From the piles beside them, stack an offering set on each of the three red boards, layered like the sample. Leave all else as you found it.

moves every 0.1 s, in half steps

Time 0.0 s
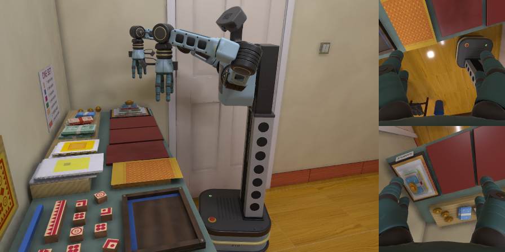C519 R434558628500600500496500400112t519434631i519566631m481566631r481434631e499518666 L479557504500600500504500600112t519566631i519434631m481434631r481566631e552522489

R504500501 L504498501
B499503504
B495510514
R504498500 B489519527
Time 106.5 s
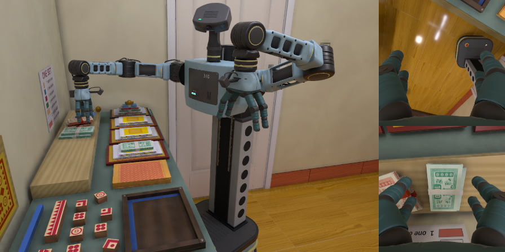C519 R383594547500600500520500402090t519447631i519553631m481553631r481447631e421548612 L538556429500600500436500577112t519566631i519434631m481434631r481566631e603523464

hold
hold
hold
hold
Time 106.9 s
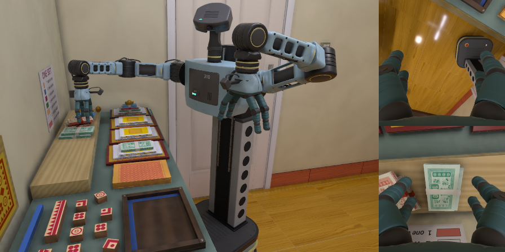C519 R384594545500600500520500402090t519447631i519553631m481553631r481447631e421548612 L539557427500600500436500577112t519566631i519434631m481434631r481566631e603523463

hold
hold
hold
R483506495
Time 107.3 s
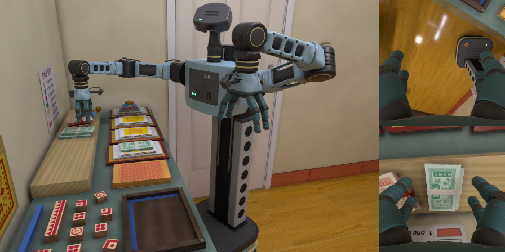C519 R384594546500600500520500402090t519447631i519553631m481553631r481447631e421548612 L539557427500600500436500577112t519566631i519434631m481434631r481566631e603523464

R462514492500502500500
R453524488
R455530489
R471522493
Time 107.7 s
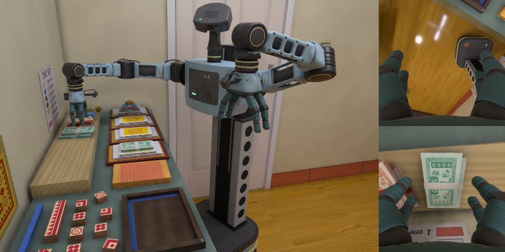C519 R377597544501600500519500402090t519447631i519553631m481553631r481447631e421549606 L539557427500600500436500577112t519566631i519434631m481434631r481566631e603523464

R486512499
hold
hold
hold
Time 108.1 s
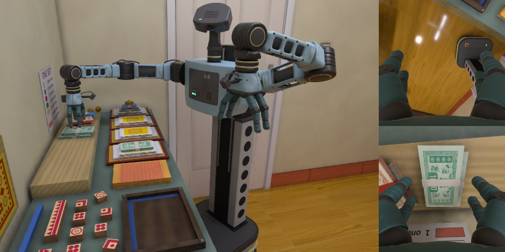C519 R375599543500600500519500402090t519447631i519553631m481553631r481447631e421550605 L539557427500600500436500577112t519566631i519434631m481434631r481566631e603523464

hold
R501524503
R500546504498502499500
R500556504
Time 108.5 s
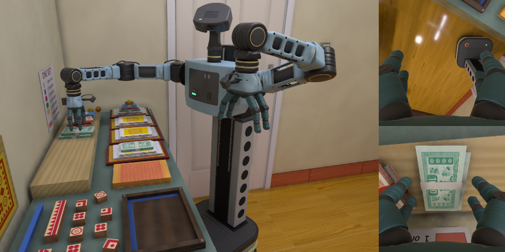C519 R375603543500600500519500402090t519447631i519553631m481553631r481447631e421551605 L539557427500600500436500577112t519566631i519434631m481434631r481566631e603523464

R501550503
R501532503
hold
hold
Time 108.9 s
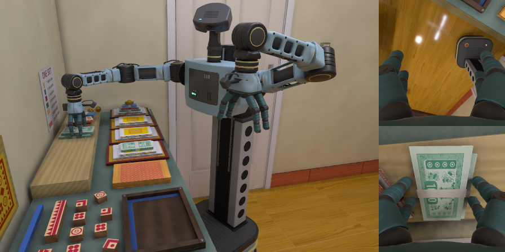C519 R375609544500600500519500402090t519447631i519553631m481553631r481447631e421554605 L539557427500600500436500577112t519566631i519434631m481434631r481566631e603523464

hold
hold
Rt500512500i500488500m500488500r500512500
R497498501t500504501i500494501m500495501r500506501
Rt500504500i500496500m500496500r500504500
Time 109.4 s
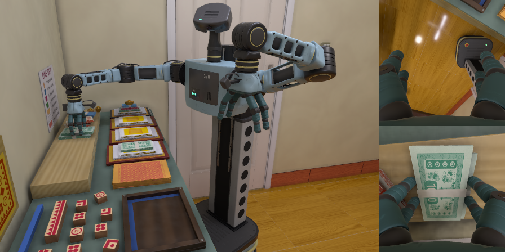C519 R375609544500600500518500402077t519454631i519547631m481547631r481453631e421554605 L539557427500600500436500577112t519566631i519434631m481434631r481566631e603523464

Rt500504500i500496500m500496500r500504500
R502500501t500504500m500497500
R502494501t500504500i500496500m500496500r500504500
R502470501t500501500i500498500m500498500r500502500
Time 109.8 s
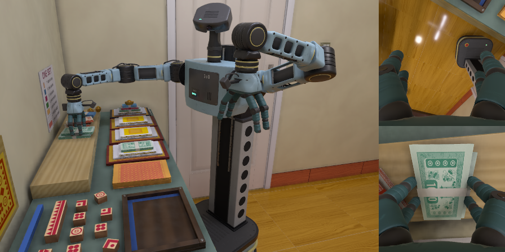C519 R375609543500600500518500402073t519455631i519545631m481545631r481455631e421554605 L539557427500600500436500577112t519566631i519434631m481434631r481566631e603523464

R509442506t500505500i500492500m500492500r500507500
R539434516i500491500m500491500r500509500
R576446530500498500500t500505500e503480568
R606466542500496500500t500505500e512488589
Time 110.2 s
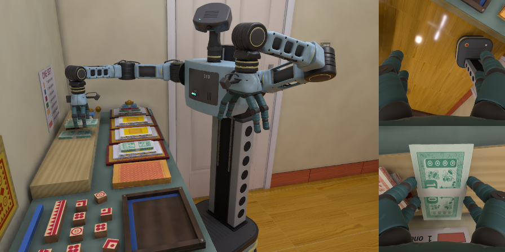C519 R382599546500600499519499402072t519456631i519544631m481544631r481456631e421551610 L539557427500600500436500577112t519566631i519434631m481434631r481566631e603523464

R622484551500496500500e518494595
R629496554501496498500e521500592
R632502553501494498500e524502585
R634506553e527502578
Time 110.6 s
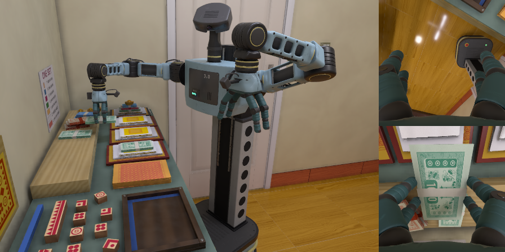C519 R402598554498600499522499402072t519456631i519544631m481544631r481456631e424550626 L539557428500600500436500577112t519566631i519434631m481434631r481566631e603523464

R634512553501494496500e530502570
R630526552501494496500
R623544549
R613558545501496498500
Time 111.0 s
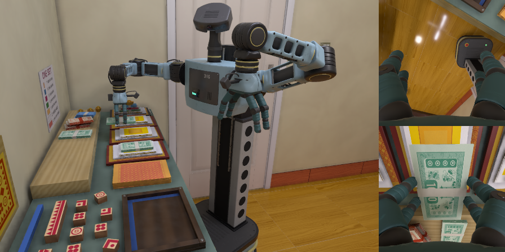C519 R421601561499600499524500403072t519456631i519544631m481544631r481456631e429551638 L539557428500600500436500577112t519566631i519434631m481434631r481566631e603523464

R602566541
R580566532
R558560523
R532546513
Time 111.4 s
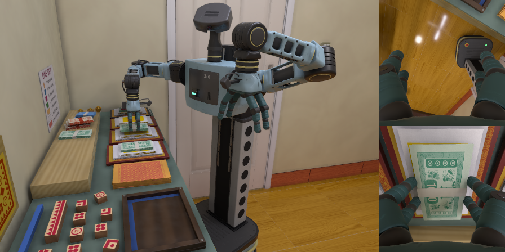C519 R435613567499600500525500403072t519456631i519544631m481544631r481456631e433553643 L539557428500600500436500577112t519566631i519434631m481434631r481566631e603522464

R515532506
R506516502501498498500
hold
hold
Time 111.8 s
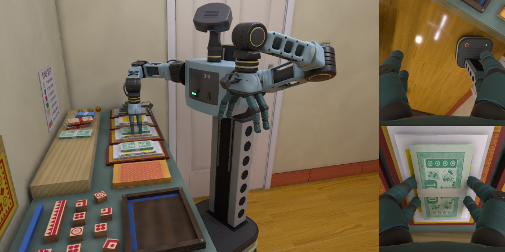C519 R436616567500600500526500403072t519456631i519544631m481544631r481456631e433554644 L539557428500600500436500577112t519566631i519434631m481434631r481566631e603522464

hold
R501502503t500504500i500494500m500494500r500506500
Rt500501500i500498500m500498500r500502500
Rt500499500i500501500m500501500r500499500
R502496501t500497500i500503500m500503500r500497500
R500466500t500495500i500505500m500505500r500495500
R496430499t500492500i500508500m500508500r500492500
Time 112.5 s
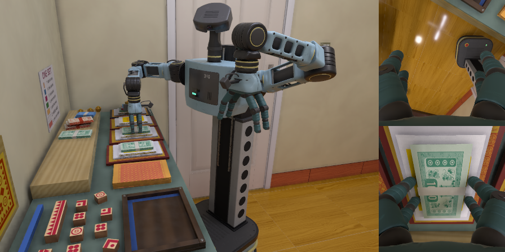C519 R436615567500600500526500403078t519453631i519547631m481547631r481453631e433554644 L539557428500600500436500577112t519566631i519434631m481434631r481566631e603523464

R483400495i500506500m500506500
R467392487500502500500r500496500
R435414474t500499500
R408442461e471486454 Le498500499
